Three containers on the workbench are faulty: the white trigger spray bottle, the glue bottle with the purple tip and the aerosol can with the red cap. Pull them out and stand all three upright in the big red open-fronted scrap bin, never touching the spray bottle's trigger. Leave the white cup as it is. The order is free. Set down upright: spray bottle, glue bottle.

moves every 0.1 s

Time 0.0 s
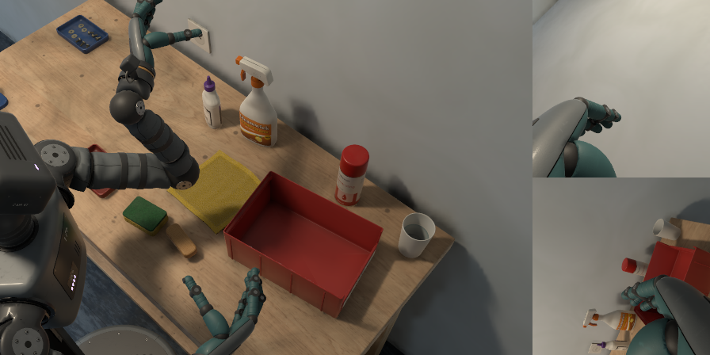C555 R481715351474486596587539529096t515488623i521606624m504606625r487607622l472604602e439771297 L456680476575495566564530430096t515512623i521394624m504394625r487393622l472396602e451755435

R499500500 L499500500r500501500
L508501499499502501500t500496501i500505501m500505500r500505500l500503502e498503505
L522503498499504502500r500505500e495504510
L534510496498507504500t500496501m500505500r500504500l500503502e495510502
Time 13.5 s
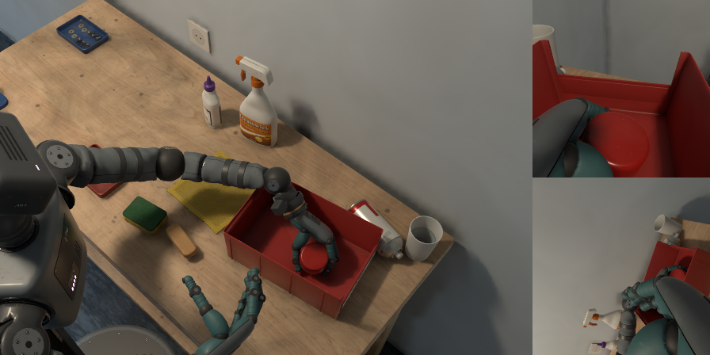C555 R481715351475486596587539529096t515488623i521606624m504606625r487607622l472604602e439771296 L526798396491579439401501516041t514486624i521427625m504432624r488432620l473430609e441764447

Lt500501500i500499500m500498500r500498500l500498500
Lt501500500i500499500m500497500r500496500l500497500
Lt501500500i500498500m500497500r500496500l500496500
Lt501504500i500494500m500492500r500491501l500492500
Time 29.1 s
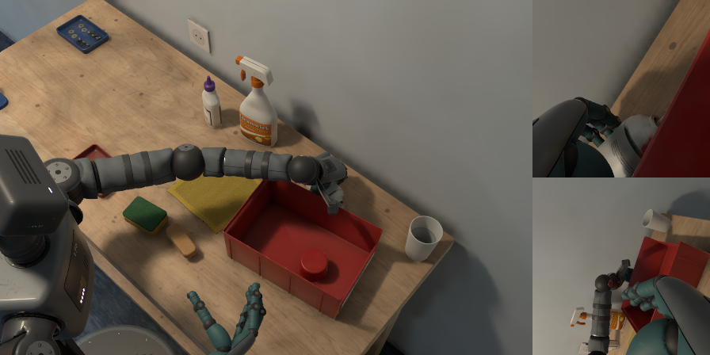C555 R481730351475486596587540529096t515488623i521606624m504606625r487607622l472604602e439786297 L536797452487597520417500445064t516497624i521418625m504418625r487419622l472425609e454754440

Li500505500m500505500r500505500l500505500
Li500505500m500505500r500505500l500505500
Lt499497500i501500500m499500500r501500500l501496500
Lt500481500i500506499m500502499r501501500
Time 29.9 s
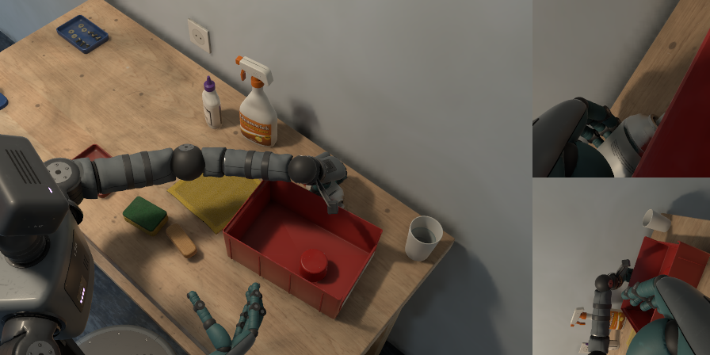C555 R481730351475486596587540529096t515488623i521606624m504606625r487607622l472604602e439786297 L536797452487597520417500445059t516494624i520421625m504420625r487421622l473425609e454754440

Lm501514497l500502500
hold
hold
hold
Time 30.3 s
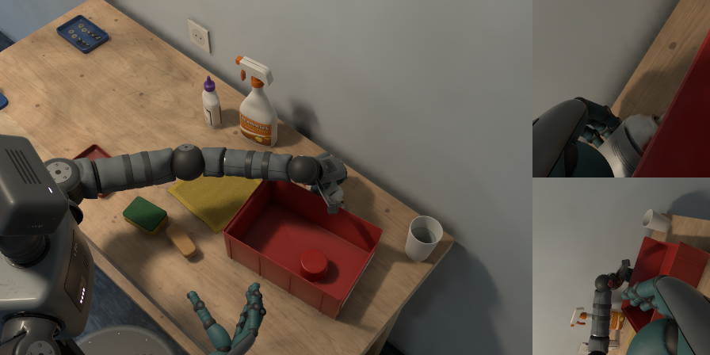C555 R481730351475486596587540529096t515488623i521606624m504606625r487607622l472604602e439786297 L536797452487597520417500445059t517495625i521421625m504421625r487421622l473427609e454754440

hold
L496499500
hold
L497499501
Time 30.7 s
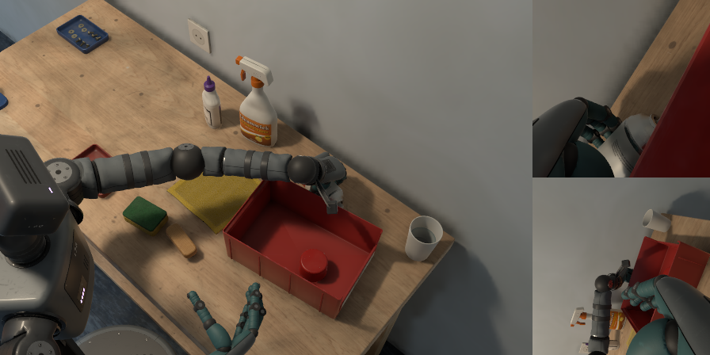C555 R481730351475486596587539529096t515488623i521606624m504606625r487607622l472604602e439786297 L535797452487597520417500445058t517495625i521421625m504421625r487421622l473427609e454754441

Lt500457491i499523495
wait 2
L497493500
L497486501
L496477503498501498500
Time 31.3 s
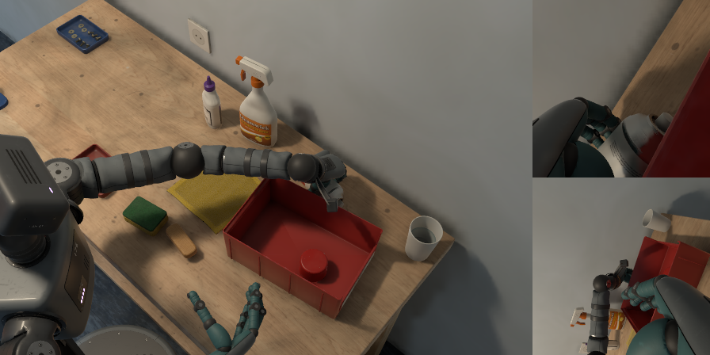C555 R481730351475486596587540529096t515488623i521606624m504606625r487607622l472604602e439786297 L535795453487597520417500445058t517495625i521421625m504421625r487421622l473427609e454753441

L493472506496501496500
L489470511493501493500
L486473515490501490500
L485478517488501489500t499458491e478501535
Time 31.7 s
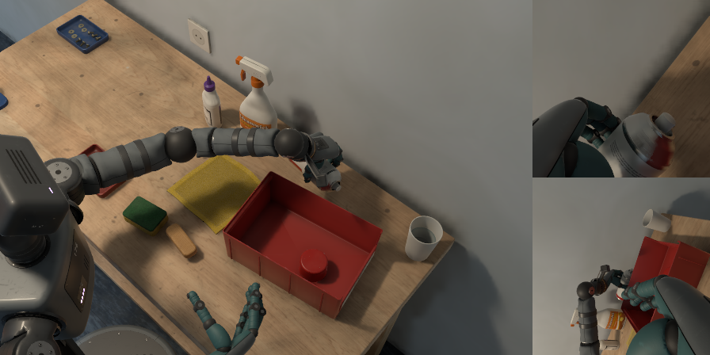C555 R481730351474486596587539529096t515488623i521606624m504606625r487607622l472604602e439786296 L532783457498599510416503446058t517495625i521421625m504421625r487421622l473427609e448753454

L486482516486501488500
L489485512486500488500
L493487507487500489500
L497488502487499489500
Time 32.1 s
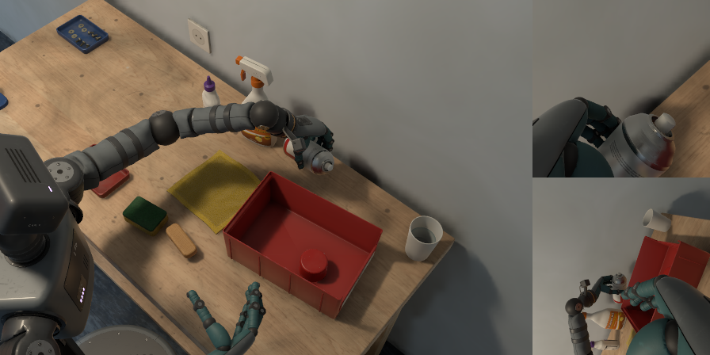C555 R481730351474486596587540529096t515488623i521606624m504606625r487607622l472604602e439786296 L528776462516598489417507445058t516495624i521421625m504421625r487421622l473427609e437755466

L499490498486498489500
L501493496486497489500
L501494495487496489500
L500495496487495489500
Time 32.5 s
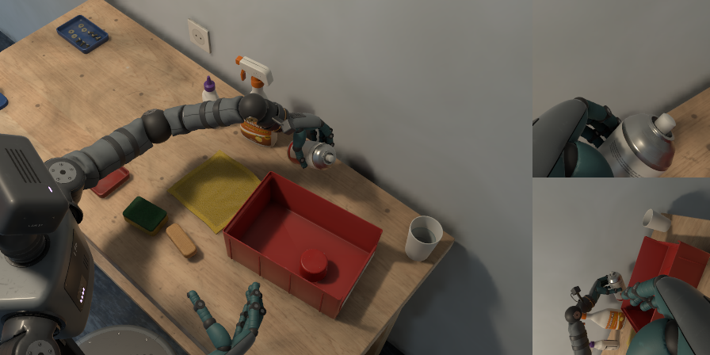C555 R481730351475486596587540529096t515488623i521606624m504606625r487607622l472604602e439786297 L530773460533590470421509440058t516495624i521421625m504421625r487421622l473427609e432759470

L499496499487495489500
L498497500487495489500
L498497500488495489500
L498498499488495489500
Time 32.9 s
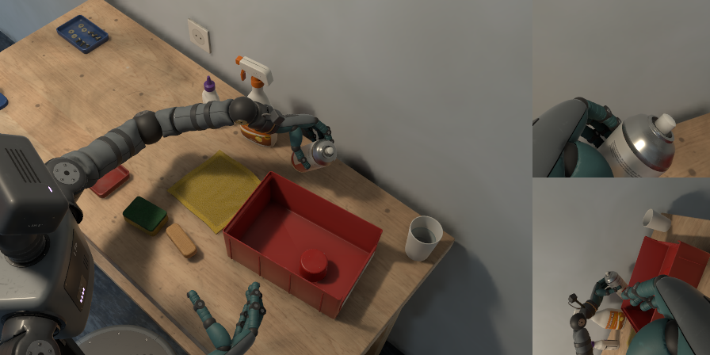C555 R481730351474486596587540529096t515488623i521606624m504606625r487607622l472604602e439786297 L530772459550575457427509432058t515495624i521422625m504421625r487421622l473427609e426764473

L498499499487496489500
L499499499487496488500
L500499498487496488500
L499500497488496488500
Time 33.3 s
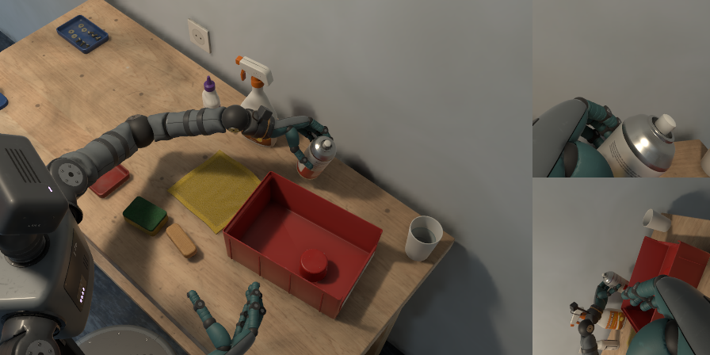C555 R481730351474486596587540529096t515488623i521606624m504606625r487607622l472604602e439786297 L531771459565555447433508426058t515495624i521422625m504421625r487421622l473427609e420769474

L499500497488496488500
L499501497488496489500
L499503497489495490500
L499508497491496491500
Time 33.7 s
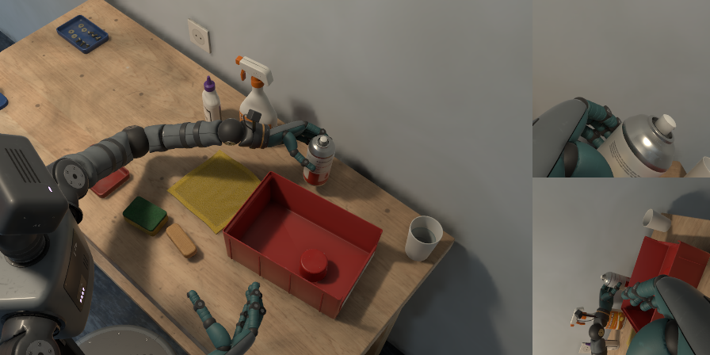C555 R481730351474486596587540529096t515488623i521606624m504606625r487607622l472604602e439786297 L532771458576532444440504420058t515495624i521422625m504421625r487421622l473427609e416778472

L499511497494497494500e497516490
L498507499497498497500
L498501499
hold
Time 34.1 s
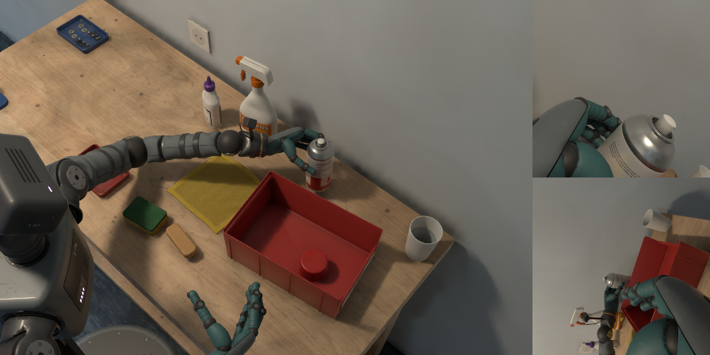C555 R481730351475486596587540529096t515488623i521606624m504606625r487607622l472604602e439786297 L532775458580524445442503418058t515495624i521422625m504421625r487421622l473427609e414782469

hold
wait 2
L500498499t502457491
L500497498
hold
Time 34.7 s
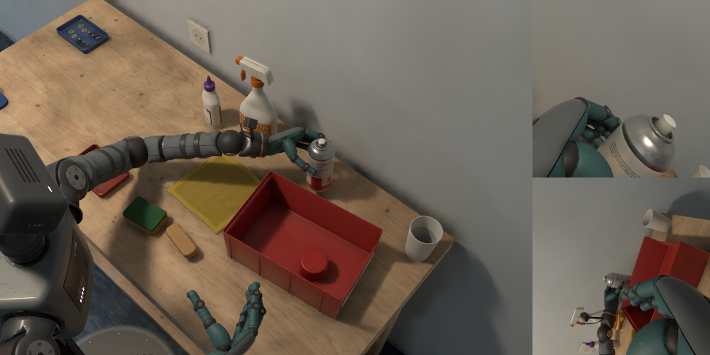C555 R481730351475486596587540529096t515488623i521606624m504606625r487607622l472604602e439786297 L532774457580524445442503418058t515495624i521422625m504421625r487421622l473427609e415782469

hold
L499499499
hold
L499503499
L499510499500500501500t503457491
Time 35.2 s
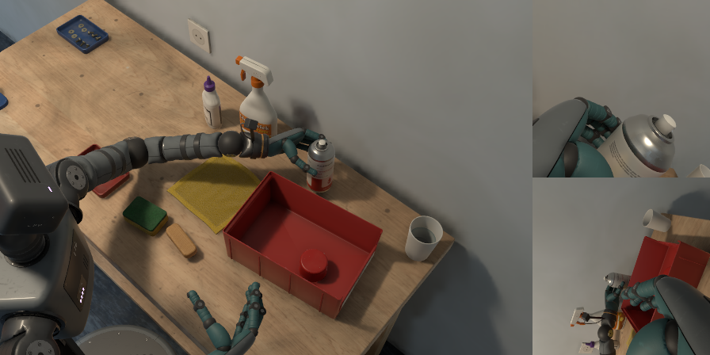C555 R481730351475486596587540529096t515488623i521606624m504606625r487607622l472604602e439786297 L532776457580525445442503418058t515495624i521422625m504421625r487421622l473427609e415783469

L499514500500500502500
L499513499500500502500
L499510499
L500507499500500501500
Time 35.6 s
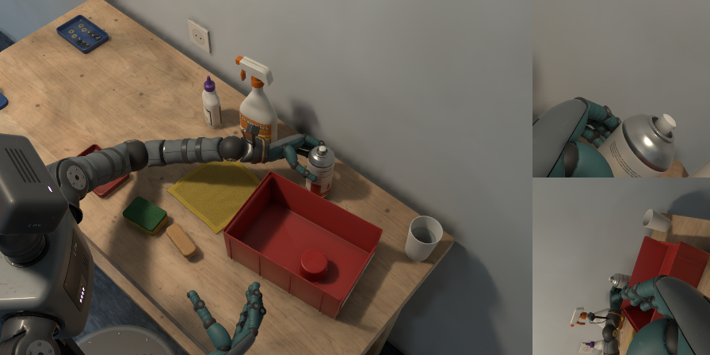C555 R481730351475486596587540529096t515488623i521606624m504606625r487607622l472604602e439786297 L533782457579527445442502418058t515495624i521422625m504421625r487421622l473427609e415784468

L500505499t501478499i499512499m501507499r500503500
L499501499t499500500i500501500m500501500r500501500
Lt500501500i500499500m500499500r500499500l500499500
Lt500501500i500498500m500498500r500498500l500498500
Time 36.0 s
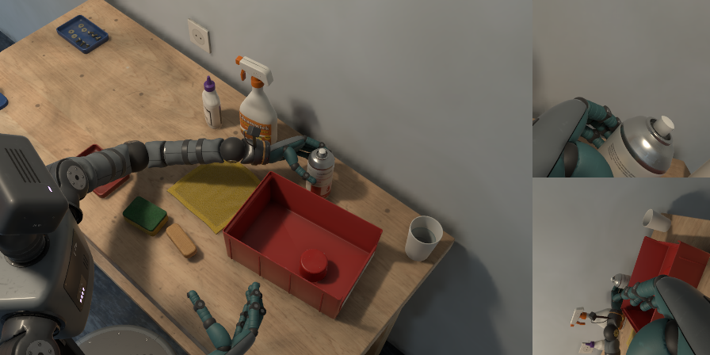C555 R481730351475486596587540529096t515488623i521606624m504606625r487607622l472604602e439786297 L533783457579527445442501418063t514498624i521420626m504420626r487420622l473426609e415784467

Lt501500500i500498500m500497500r500497500l500497500
Lt501501500i500497500m500497500r500497500l500496500
Lt501505500i500490500m500491500r500490500l500487500
Lt501509500i500486500m500487500r500486500l500482498
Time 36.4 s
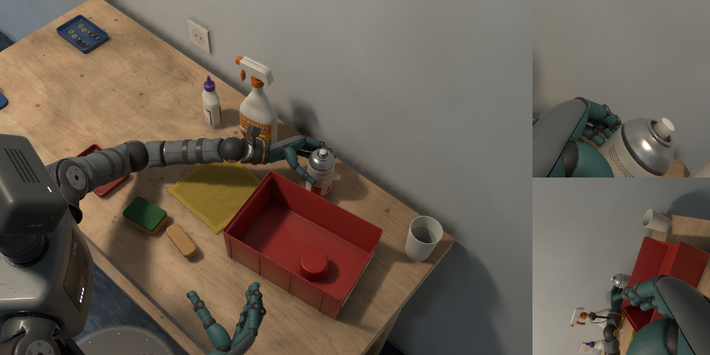C555 R481730351475486596587540529096t515488623i521606624m504606625r487607622l472604602e439786297 L533782457579527445442501418074t515502624i521412626m504412626r487412622l472415610e415784467

Lt500505500i500488500m500489500r500488500l500486497
Lt499500500l500493497
Lt500497500l500496498
Lt500498500
